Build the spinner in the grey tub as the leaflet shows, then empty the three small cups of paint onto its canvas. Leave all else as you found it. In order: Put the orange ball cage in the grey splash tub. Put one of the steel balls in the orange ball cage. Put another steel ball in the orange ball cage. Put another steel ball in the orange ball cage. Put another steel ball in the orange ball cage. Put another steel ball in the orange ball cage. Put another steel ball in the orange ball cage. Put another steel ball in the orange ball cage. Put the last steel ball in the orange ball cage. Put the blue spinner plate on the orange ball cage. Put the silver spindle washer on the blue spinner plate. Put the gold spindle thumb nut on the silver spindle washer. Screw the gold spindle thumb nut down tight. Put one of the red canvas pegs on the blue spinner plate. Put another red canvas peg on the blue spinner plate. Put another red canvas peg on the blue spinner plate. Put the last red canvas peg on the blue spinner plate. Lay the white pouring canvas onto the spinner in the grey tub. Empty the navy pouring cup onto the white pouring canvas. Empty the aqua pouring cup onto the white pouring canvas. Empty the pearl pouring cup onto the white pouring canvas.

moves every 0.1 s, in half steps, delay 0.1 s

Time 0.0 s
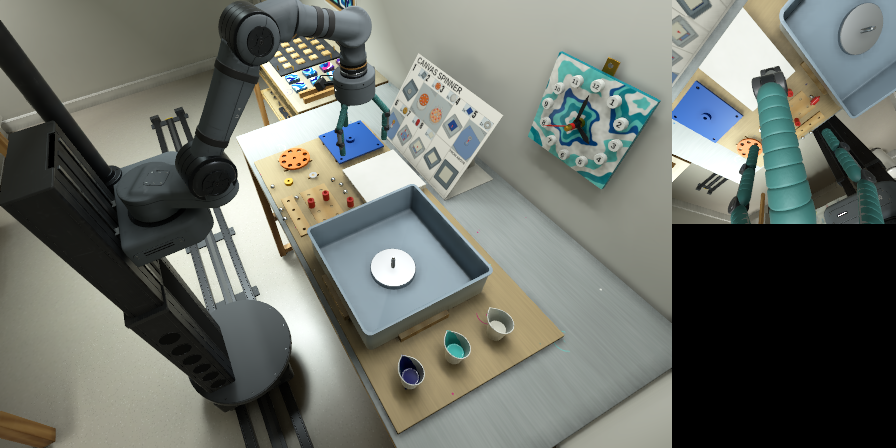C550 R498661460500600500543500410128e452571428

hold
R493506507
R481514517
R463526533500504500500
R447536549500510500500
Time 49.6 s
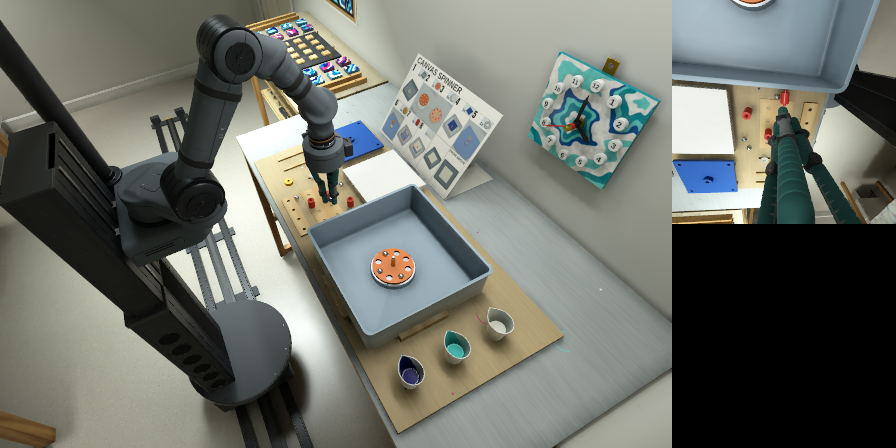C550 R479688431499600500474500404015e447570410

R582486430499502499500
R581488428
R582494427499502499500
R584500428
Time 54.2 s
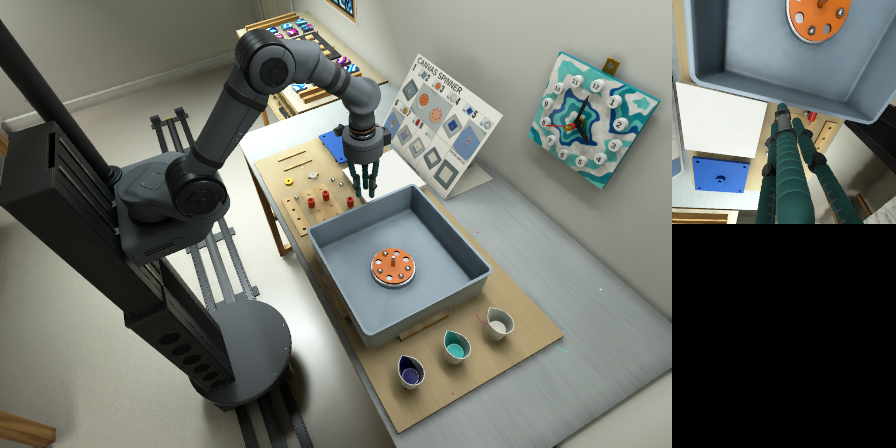C550 R500687439500600500491500400026e458578416

R451506592501488501500
R449510590500488500500
R451518589500490500500
R451524589500490500500
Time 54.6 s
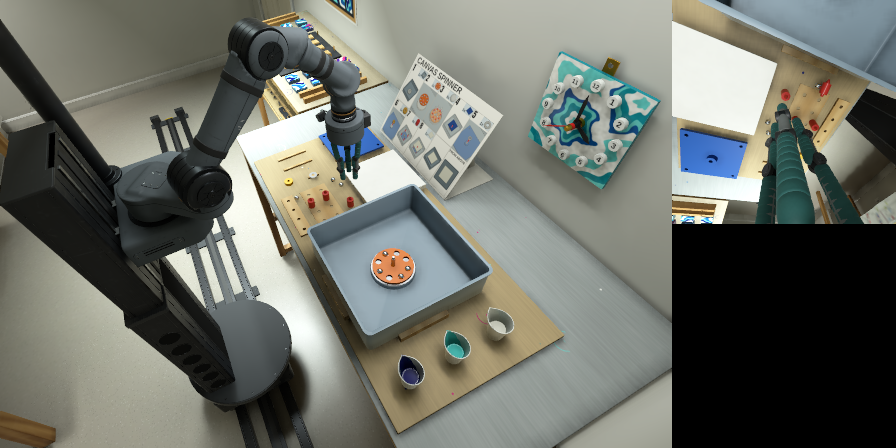C550 R489688459500600500500500400026e454578429

R454536587501488501500
R457546578501488501500
R465560563501490501500
R475568547501492499500
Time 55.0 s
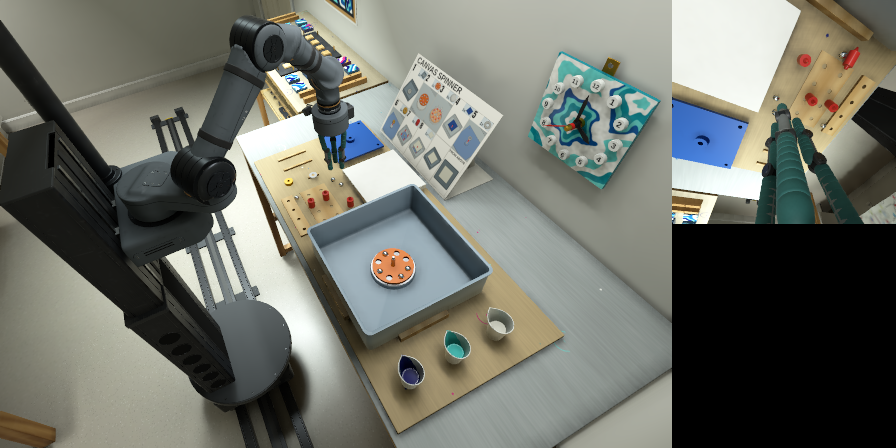C550 R479696477499600499508499400026e451583443

R487560525501494499500
R495542510
R499520501
R499506499
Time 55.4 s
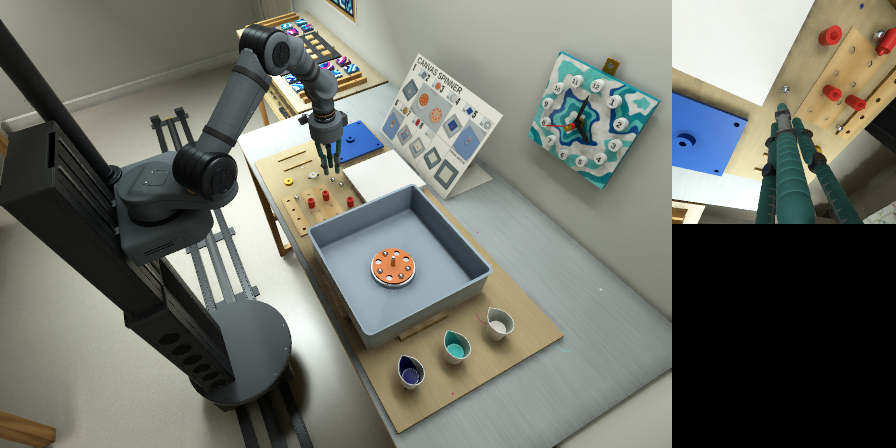C550 R475708484500600499513499401026e452591452

hold
hold
hold
R503512500
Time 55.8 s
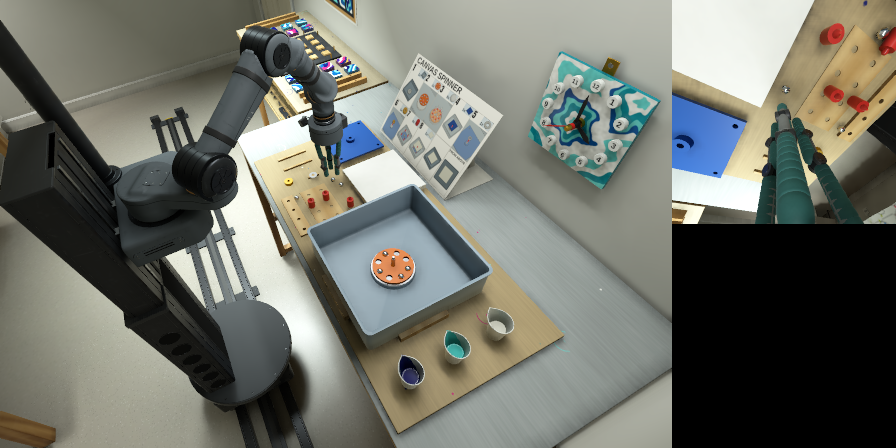C550 R475709484500600500512500401026e452592452

R503524500
R503532500
R501532499
R500530500e503526500
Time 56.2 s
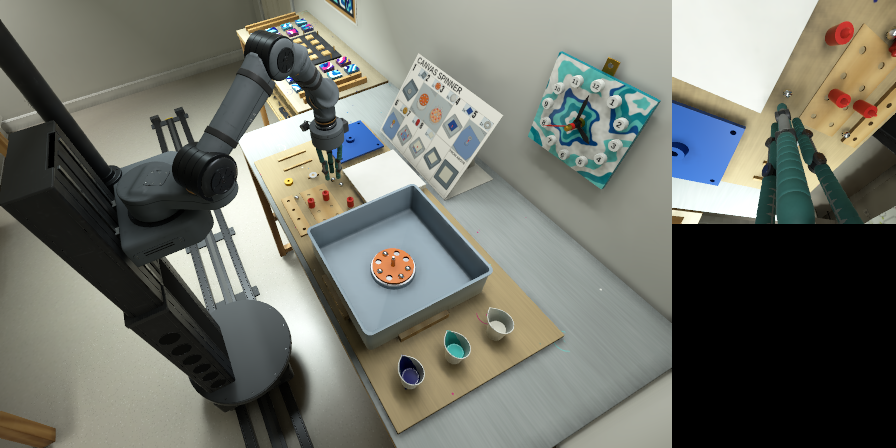C550 R475714484500600500512500401026e453595453

R500524500e501520499
hold
R500504500
hold
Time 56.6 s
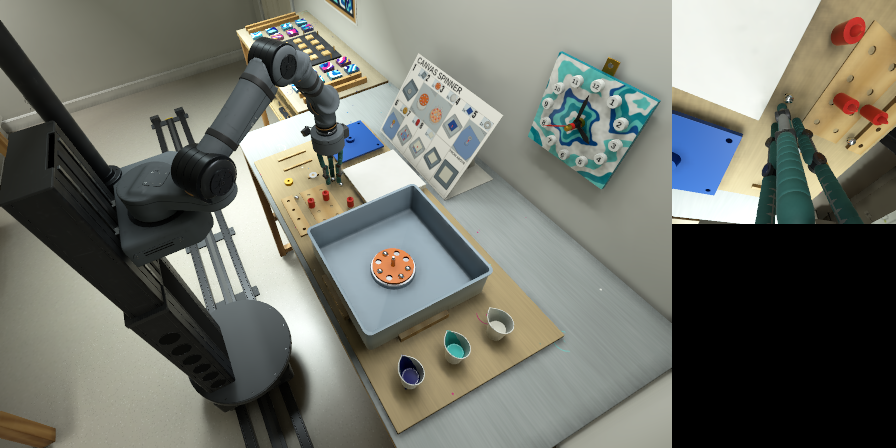C550 R475718483500600500512500401026e454599454

hold
R500498500500500500484
hold
hold
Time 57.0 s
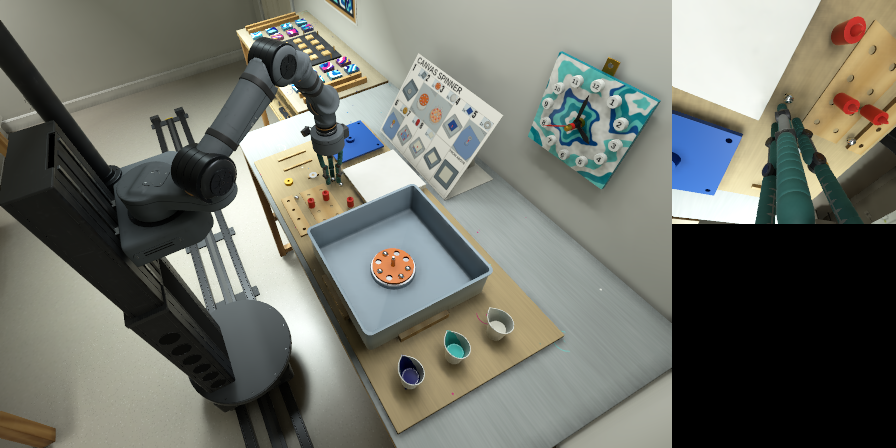C550 R475718483500600500512500401023e454599454

hold
hold
hold
R500500500500500500494
R500500500500500500504
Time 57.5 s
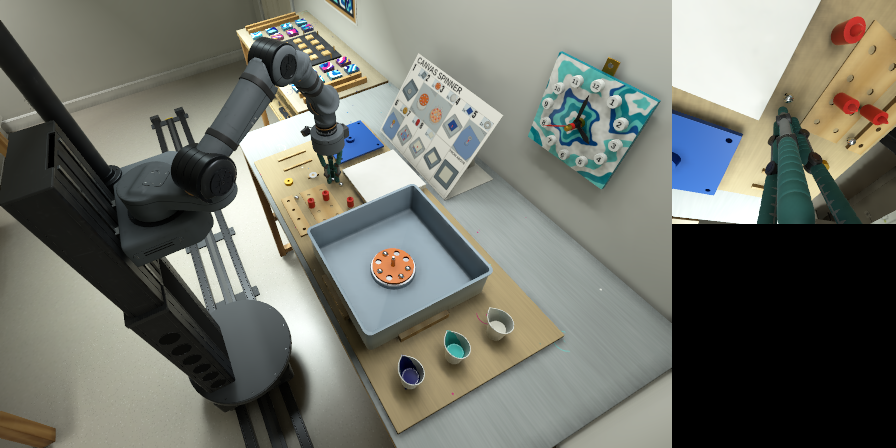C550 R475718483500600500512500401015e454599454

hold
hold
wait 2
R500484500
R503464497
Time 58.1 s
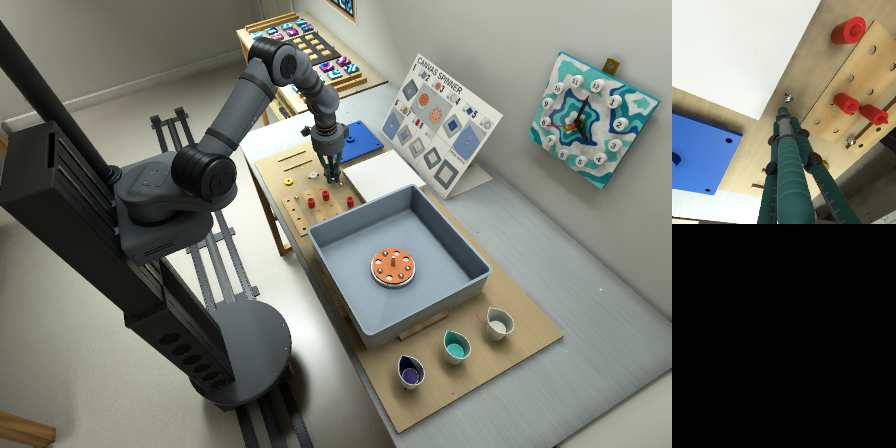C550 R475718483500600500512500401015e454599454

R511442482
R521430463500498500500
R532430442
R540440427499498501500
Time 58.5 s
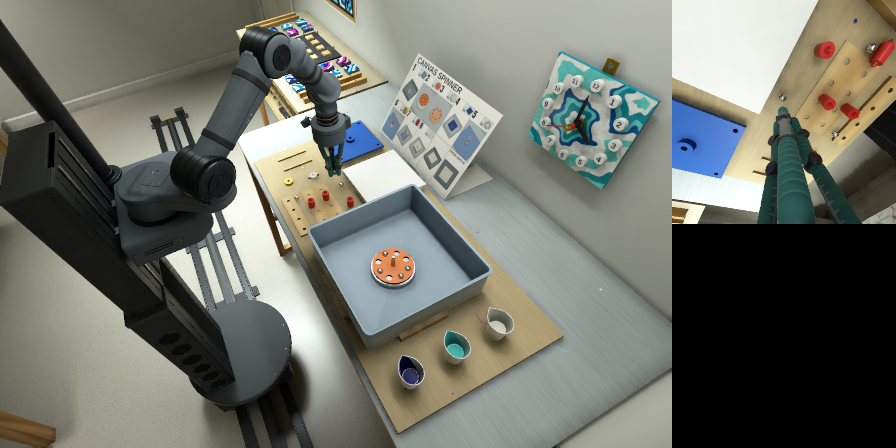C550 R478705478500600501513500401015e453590448

R544452420
R546460419499498501500
R548466415
R549470414500498500500
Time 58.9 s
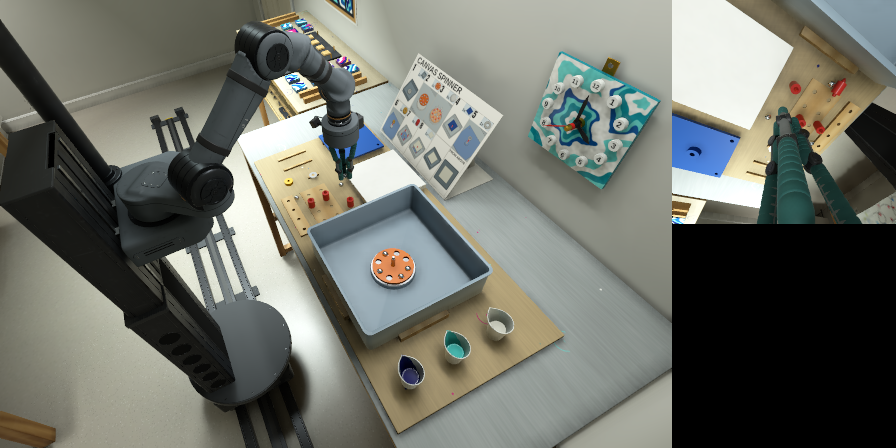C550 R488695461500600500515500401015e455582434

R549472414500496500500
R551476412
R549480411497498500500
R549484411
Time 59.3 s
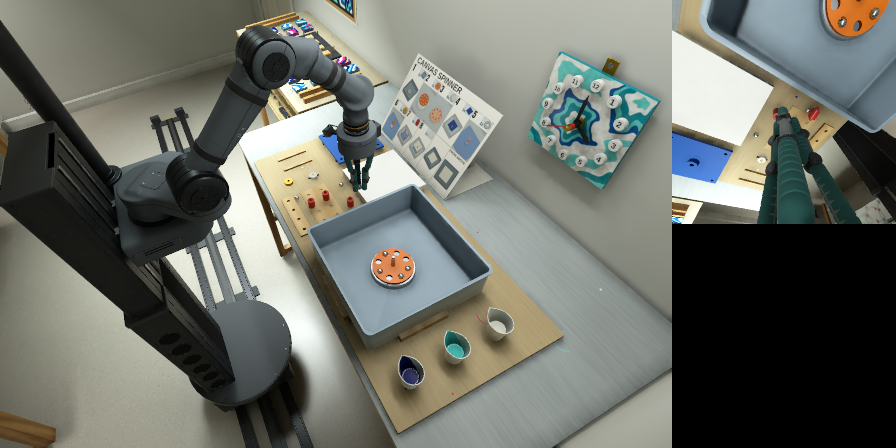C550 R499689442499600501517501401015e459579420

R552488411499498499500
R551494410
R549502411500498500500
R549514411500496500500
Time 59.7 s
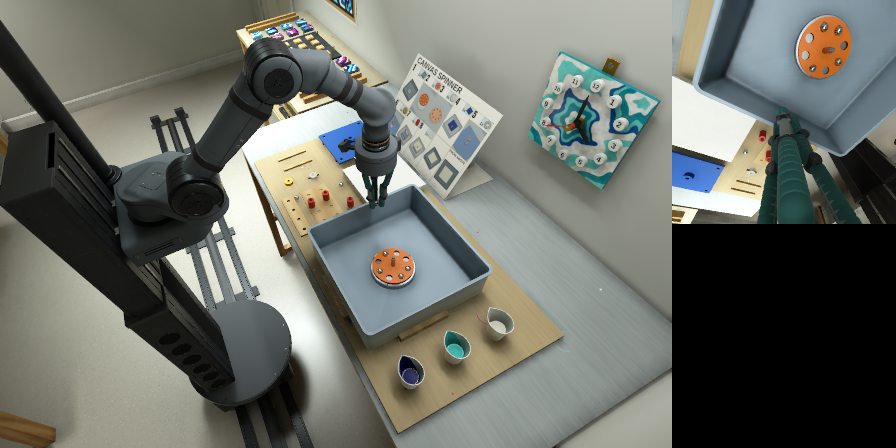C550 R510687423500600500518500402015e463580409

R548530415e531538451
R543548425499498499500
R532566442
R522574464499498499500
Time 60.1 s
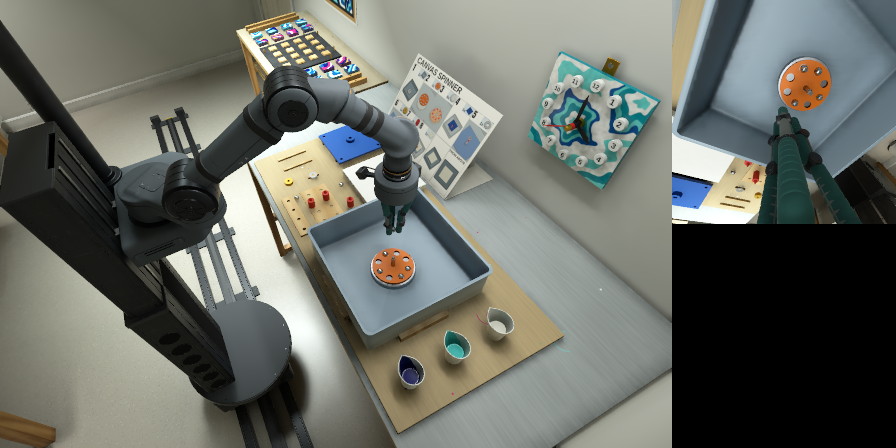C550 R519695406499600500520501402015e470588398

R509562484
R504542496
R500520500
R500506500
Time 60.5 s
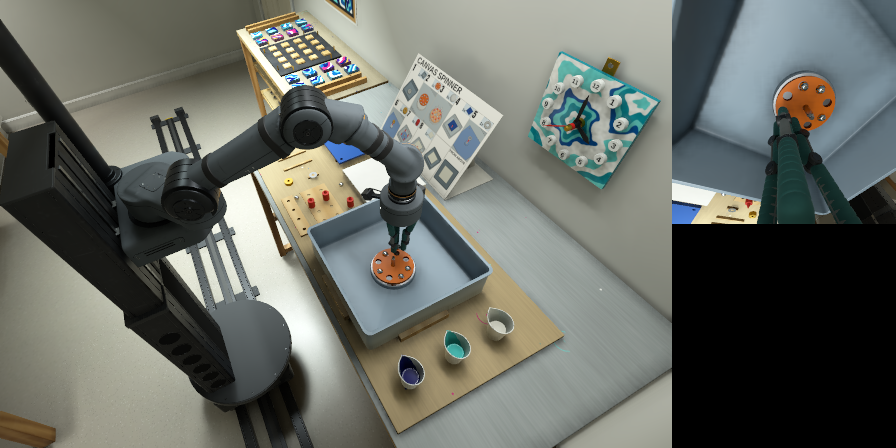C550 R521707402499600500521500402015e476596396

hold
hold
hold
R499510501
R499520501
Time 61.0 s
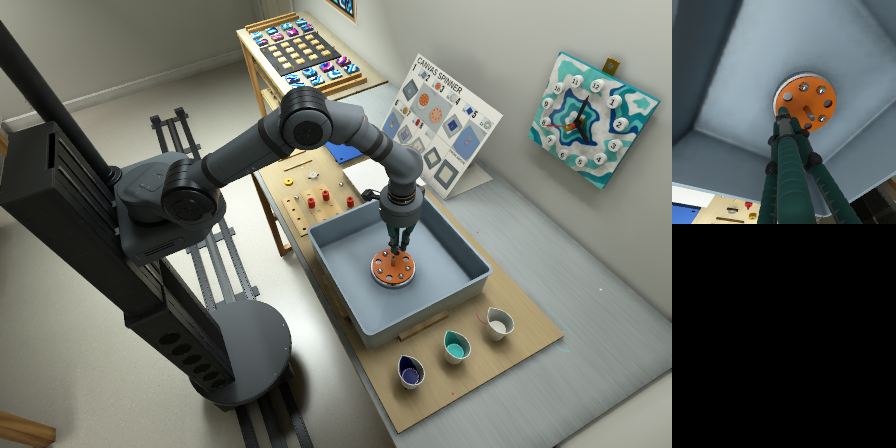C550 R521707402499600500521500402015e476597396

R497524500
R497522500
R497514500
hold
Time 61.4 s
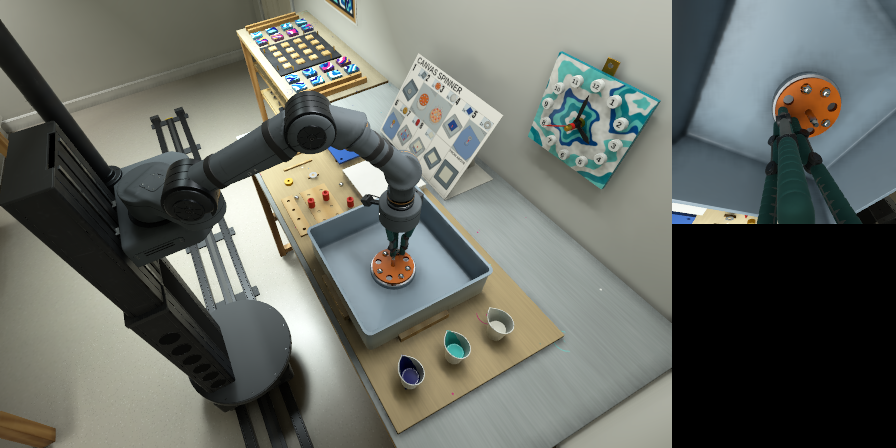C550 R521712402499600500521500402015e477599396

hold
R500500500500500500510
R500500500500500500508
hold
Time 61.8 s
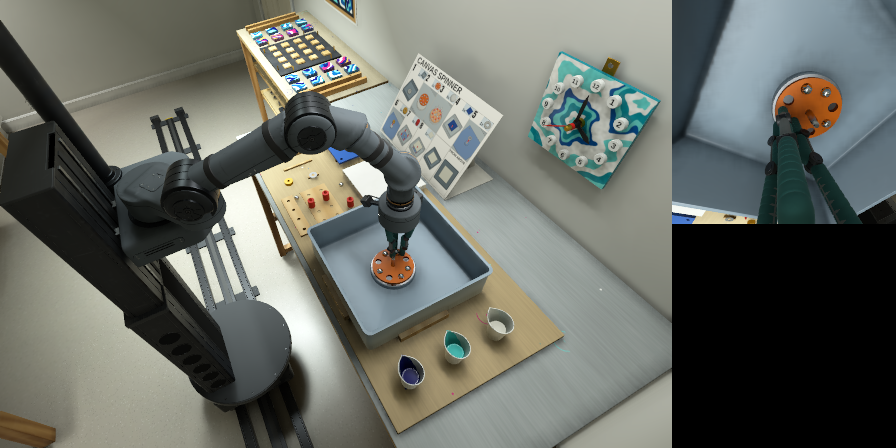C550 R520712402499600500521500402019e477600396

hold
hold
hold
R501482501
R500460503
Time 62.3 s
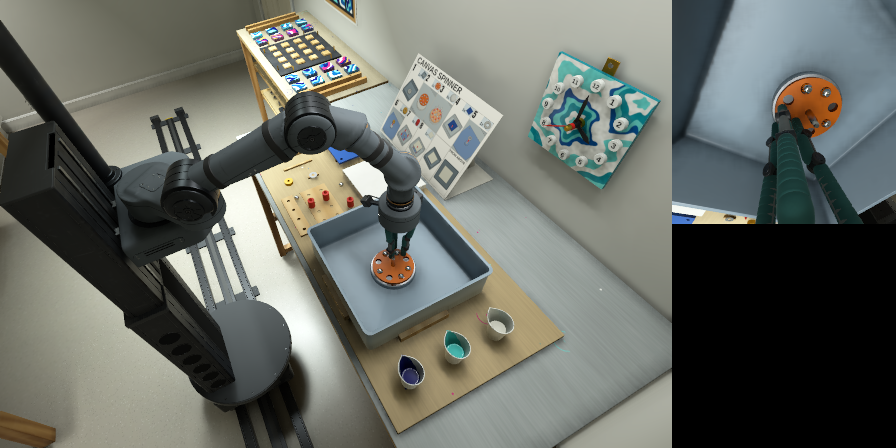C550 R520712402499600500521500402023e477600396

R490434509499498501500
R476420518496496501500
R458420537494494502500
R442432552496492504500
